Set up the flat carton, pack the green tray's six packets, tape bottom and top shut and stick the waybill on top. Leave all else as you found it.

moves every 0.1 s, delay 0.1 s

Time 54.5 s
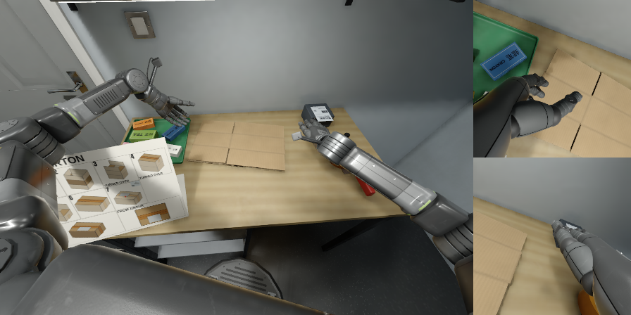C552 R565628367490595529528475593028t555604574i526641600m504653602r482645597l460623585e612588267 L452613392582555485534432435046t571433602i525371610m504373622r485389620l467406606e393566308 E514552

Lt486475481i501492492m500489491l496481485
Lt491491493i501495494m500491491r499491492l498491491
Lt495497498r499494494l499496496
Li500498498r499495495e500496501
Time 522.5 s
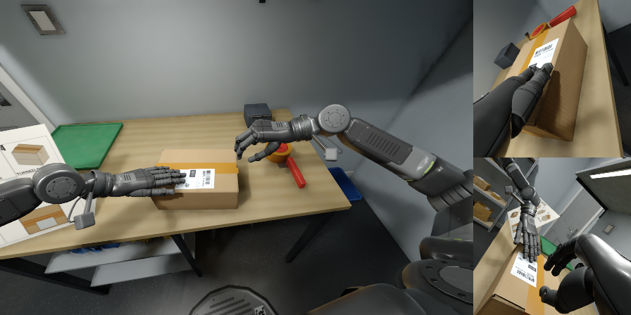C546 R509584335446584500416446499022t515528624i523566625m506565625r490540566l478539560e617573294 L440618319511599509419515443029t556396574i526358598m505346601r482356598l460377585e368558242 E483543

Li500499500m497512512r500501500
Li500500501
Li500500501m497513512
Li500502502m497513512r500499500
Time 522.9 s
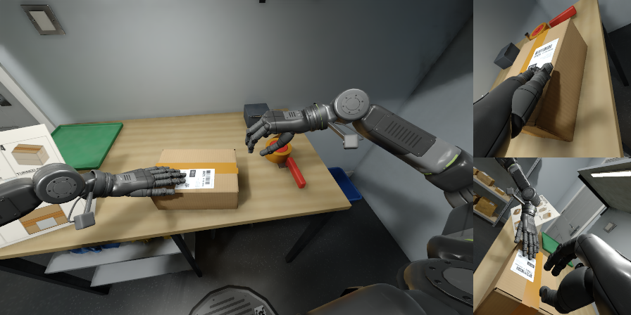C546 R514579335450586500414450499022t515528624i523565625m506565625r490540566l478539560e618569293 L440618319511599509419515443030t556396574i527357597m505346601r483356598l460377585e368558242 E483543

hold
R498500501 Li500500499m497514513
R498500502 Lr500500499
Li501499497r500499498
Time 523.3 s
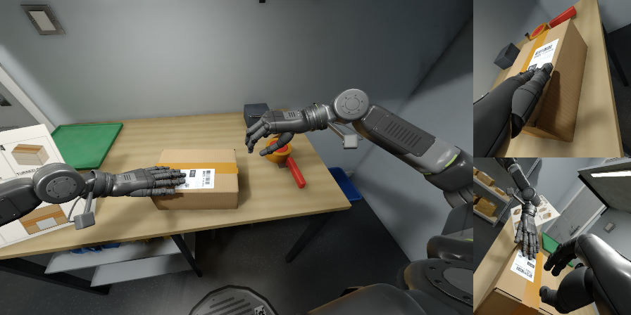C546 R514580335450586500414450499022t515528624i523565625m506565625r490540566l478539560e618569293 L440617319512599509419515443029t556396574i526358599m504347602r483355597l460377585e368558242 E483543

R498500501 Li501499497
Li501498497m497513513r500499499
Li500498496
L498506498i500498496r499499498
L509506498i500499496r499497496
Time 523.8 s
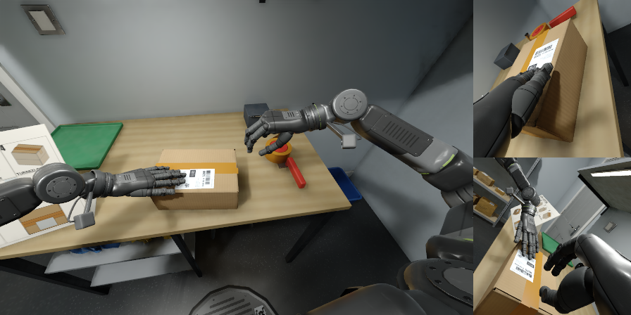C546 R514580335450586500414450499022t515528624i523565625m506565625r490540566l478539560e618570293 L440617319512599509419515443029t556396574i527358598m504346601r483355598l460377585e368558242 E483543

L522506498i501499495m497514513
L532506497i501499496r500501500e511494527
L537507497i500500501m501512511r500501500
L538507497i500498500m506510510
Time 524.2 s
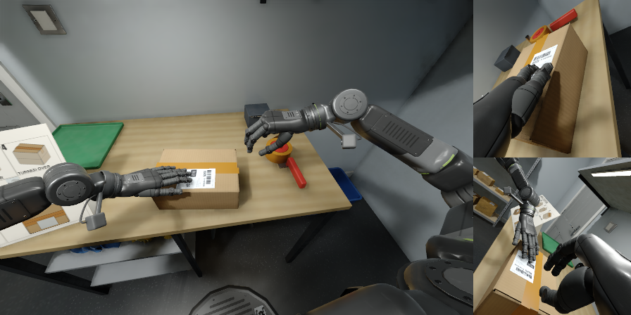C546 R514580335450587500413450499022t515528624i523565625m506565625r490540566l478539560e619570294 L449617319512599510420516442028t555396574i527356594m495349604r482356599l460377585e371556248 E483543

L537507497i500500502m509510510r500501500
L527507504i500501502m511509510r500498497
L514507511m511509509
L495507510m511508509r501497496
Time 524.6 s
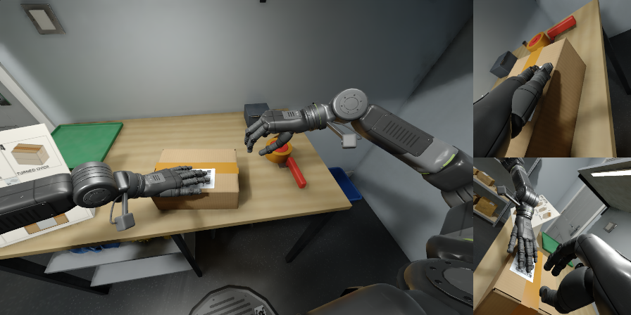C546 R514580335450587500413450499022t515528624i523565625m506565625r490540566l478539560e618569294 L461617320512599510421516441029t555396574i527356596m499349604r482358601l460377585e375557256 E483543

L478507505r500497495
L467507501m504508508r500497495
L462505499r499497495e491497483
L460505498i500499499m500511511r499498495e491497482
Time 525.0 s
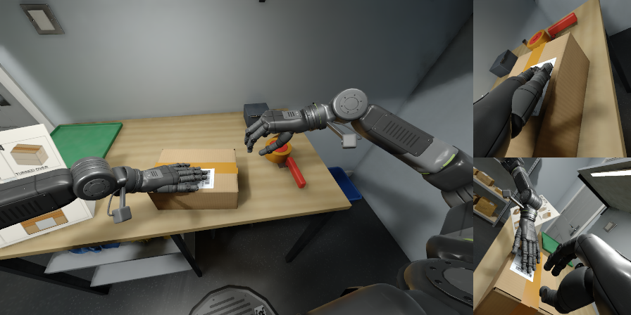C546 R514580335450586500414450499022t515528624i523565625m506565625r490540566l478539560e618569293 L453617322511599509419515443030t555396574i527356597m511346601r484356599l460377585e372557251 E483543

L460505497m499511511r498498495e491498481
L469505490i500501500m497511511r498497495
L478505482i500501500m495511512r500500501
L488505483497500503500i500500499m495513513r501502504
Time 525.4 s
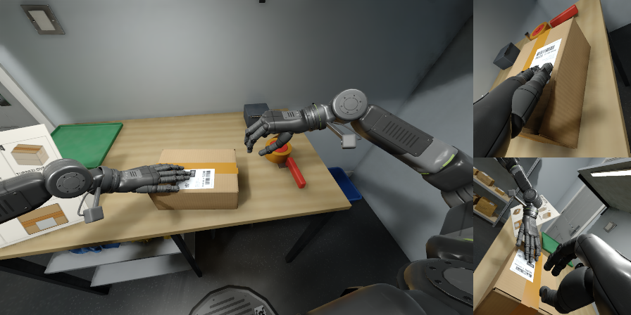C546 R514580335450586500414450499022t515528624i523565625m506565625r490540566l478539560e618569293 L441618320511599509419514443031t555396574i527356596m510345599r482352593l460377585e368557243 E483543

Li500501501m495513513r501503504
Lm495514514
Lm496515514
Li500501502m497515515
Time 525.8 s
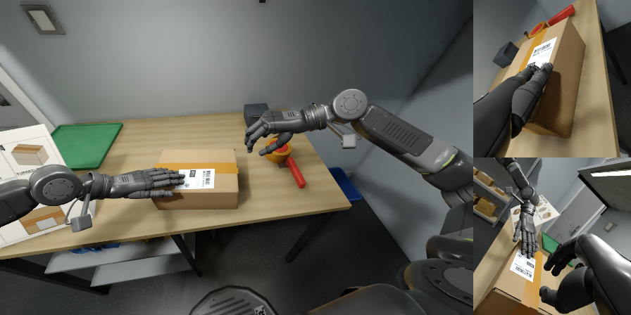C546 R514580335450586500414450499022t515528624i523565625m506565625r490540566l478539560e618569293 L439618317511599509419514443031t555396574i527356596m504345599r482355597l460377585e368557241 E483543

L496499498m497516515
L495487498m498515515
L493475497m498515515
L489468496
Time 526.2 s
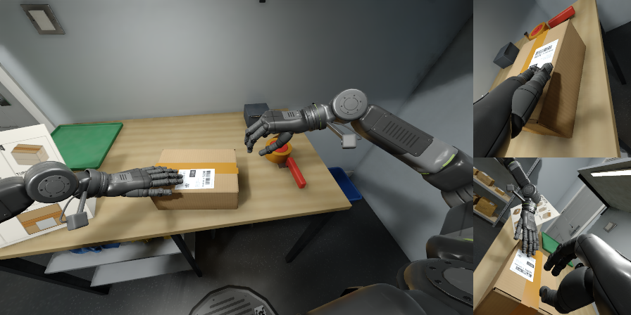C546 R514580335450586500414450499022t515528624i523565625m506565625r490540566l478539560e618569293 L438613317510599507419512442024t555396574i527357598m502356611r483355597l460377585e367555240 E483543

R500499499 L483464493i500500499m501501501
L473465490m502493493e494487478
Re501497500 L466465487m502490491e494488471
L462465486m501491491
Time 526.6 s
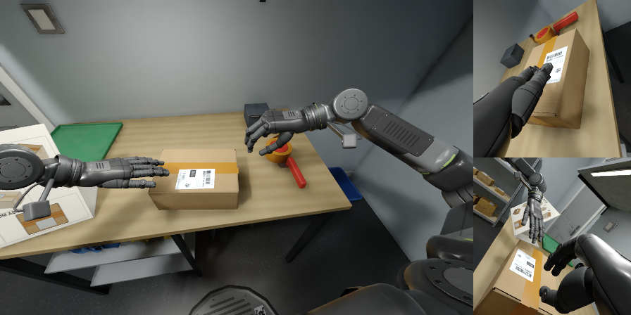C546 R514580335450586500414450499022t515528624i523565625m506565625r490540566l478539560e618569293 L429599313508599506419511442026t555396574i527357597m504353609r483355597l460377585e365550231 E483543

L462465486m501493493
L462466486
L469471489
L483483494
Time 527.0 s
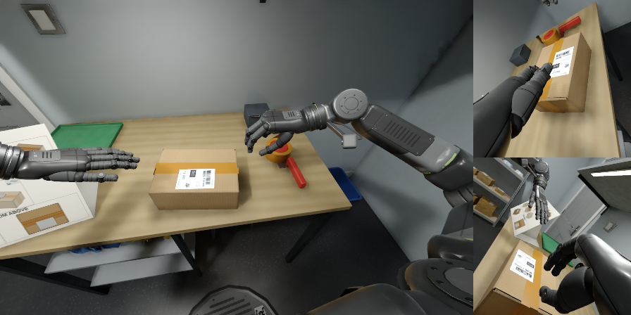C546 R514580335450586500414450499022t515528624i523565625m506565625r490540566l478539560e619569293 L415587308509599507419511442029t555396574i527357597m504347602r483355597l460377585e364549221 E483543

hold
hold
hold
hold
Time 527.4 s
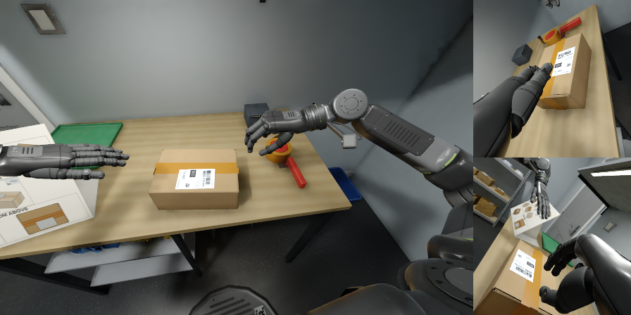C546 R514580335450586500414450499022t515528624i523565625m506565625r490540566l478539560e619569293 L414585308509599506419511442029t555396574i527357597m504346602r483355597l460377585e364548221 E483543

hold
hold
L499500500
hold
L500500500
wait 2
Lt502501501i500501502
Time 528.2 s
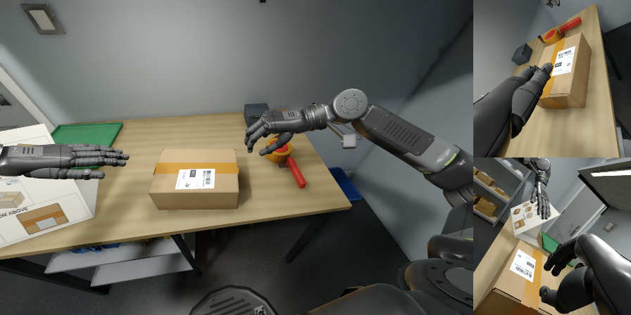C546 R514580335450586500414450499022t515528624i523565625m506565625r490540566l478539560e619569293 L413586308509599506419510442029t555396574i527357597m504346602r483355597l460377585e364548221 E483543

Lt517517510i498508510m500506506r500502502
Lt522545528i496519518m500517514r501510510l501503503
Lt504573543i495528522m500533520r503523518l505508509
Lt462590541i496528518m499534517r504528519l509515514
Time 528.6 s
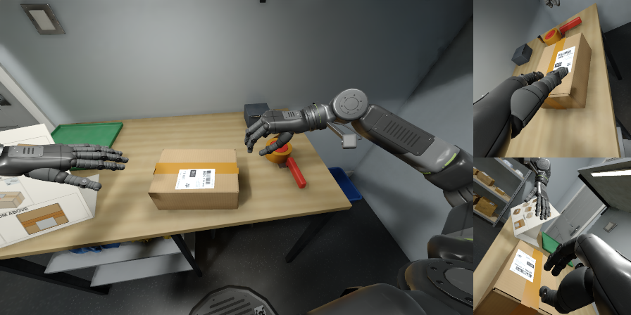C546 R514580335450586500414450499022t515528624i523565625m506565625r490540566l478539560e619569293 L413586308508599506419510442051t577435600i523374614m504364616r484365607l462380589e364548221 E483543

Lt441577523i498520510m500530509l510515513
Lt451547506m500516503r502516507
Lt476521497r501510504
Lt492507498
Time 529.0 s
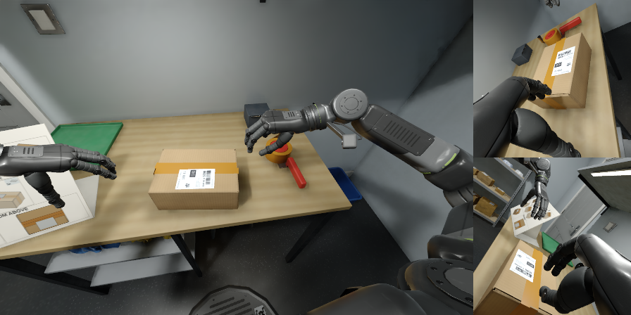C546 R514580335450586500414450499022t515528624i523565625m506565625r490540566l478539560e619569293 L413586308508599506419510442096t519510624i521394624m504393625r487390621l471395602e364548221 E483543

Lt497502499l501501501
hold
hold
hold
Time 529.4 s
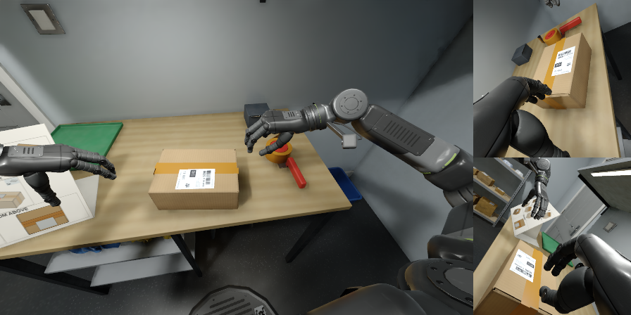C546 R514580335450586500414450499022t515528624i523565625m506565625r490540566l478539560e619569293 L413586308508599506419510442096t516512623i521394624m504393625r487393622l472396602e364548221 E483543

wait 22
E502500
E515498
E542493
E576487
E608482
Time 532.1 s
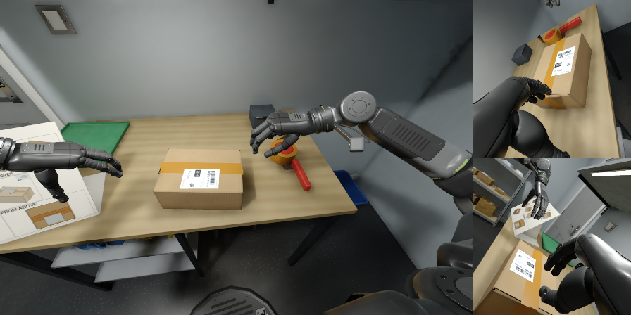C545 R524580333450586505414450507022t515528624i523565625m506565625r490540566l478539560e624569281 L421586316509599505414510450096t516512623i521394624m504393625r487393622l472396602e364549234 E488543

E630479
E638477
E632478
E612481
